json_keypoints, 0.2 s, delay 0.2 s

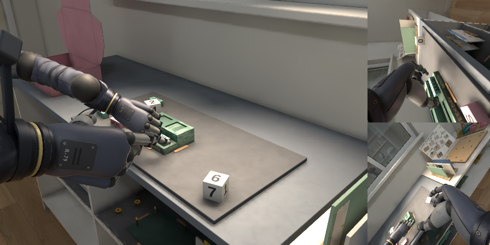R 291 -457 266, 70 65 -30, 61 -76 -24, 56, tips 15 -2 125, 15 95 125, 6 43 74, -10 40 66, -22 39 60. L 541 -186 58, 74 1 -67, 0 100 2, 50, tips 15 -2 125, 15 -90 125, 6 -43 72, -10 -41 62, -22 -40 56. Camera 79 -845 487, 58 68 -44, 75 -66 -2
{"right": {"points": [207.2, -535.3, 301.9, 267.6, -428.1, 275.1, 313.8, -485.6, 256.8], "thumb": [15.4, -2.0, 124.6], "index": [15.0, 95.0, 125.3], "middle": [6.3, 43.2, 74.4], "ring": [-9.7, 40.4, 66.5], "little": [-21.6, 39.0, 60.0]}, "left": {"points": [451.8, -186.9, 138.1, 540.7, -150.8, 58.0, 540.8, -220.4, 57.0], "thumb": [14.7, -2.1, 124.5], "index": [14.8, -90.3, 125.4], "middle": [6.1, -43.1, 71.7], "ring": [-9.7, -40.6, 62.0], "little": [-21.6, -39.8, 56.0]}}

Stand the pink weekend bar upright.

{"right": {"points": [262.5, -505.9, 299.1, 288.3, -388.7, 261.0, 349.0, -432.0, 245.1], "thumb": [15.3, -2.2, 124.5], "index": [15.1, 95.4, 125.0], "middle": [6.3, 43.2, 74.6], "ring": [-9.7, 40.5, 66.6], "little": [-21.5, 39.0, 60.2]}, "left": {"points": [443.9, -167.6, 185.4, 520.9, -123.5, 97.3, 527.7, -193.1, 96.2], "thumb": [14.4, -1.8, 124.5], "index": [14.8, -90.6, 125.4], "middle": [6.1, -43.3, 73.7], "ring": [-9.7, -39.6, 65.0], "little": [-21.8, -40.2, 57.5]}}
